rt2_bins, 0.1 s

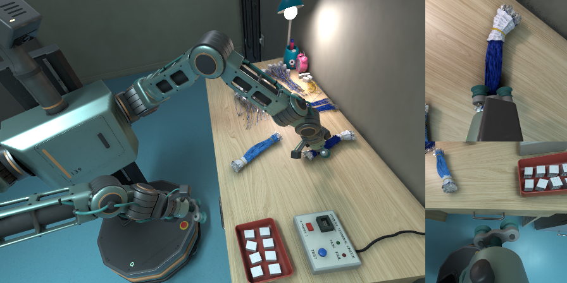R 483 188 59, 15 62 -77, 97 -26 -2, 40. L 553 650 14, 11 41 -91, 97 -23 1, 40. Camera 829 102 637, -65 33 -68, 58 80 -16

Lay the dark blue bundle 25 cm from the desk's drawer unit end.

0 128 128 128 128 128 128 0 127 114 127 125 129 127 0
